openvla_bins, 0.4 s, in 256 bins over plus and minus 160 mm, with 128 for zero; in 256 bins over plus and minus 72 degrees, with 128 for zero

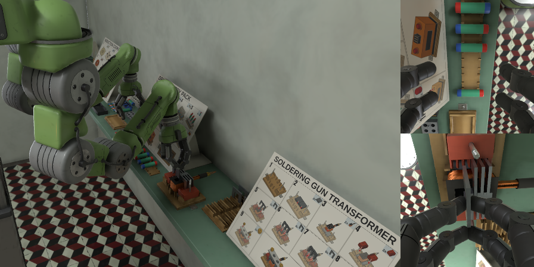R -76 108 1205, 14 94 31, 85 -28 45, 0, tips 19 -5 146, 18 7 146, -18 5 145, -18 -4 145. L -294 -85 1480, -6 88 47, -86 20 -48, 66, tips 18 41 146, 18 -41 146, -18 -41 146, -18 41 147. Base. Camera 787, 6 -88 -47

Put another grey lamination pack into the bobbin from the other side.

129 137 134 130 129 126 0 128 128 128 128 128 128 128 128 128 128 128 128 128 128 128 128 128 128 134 128 128 128 128 128 128 128 128 128 128 128 128 128 128 128
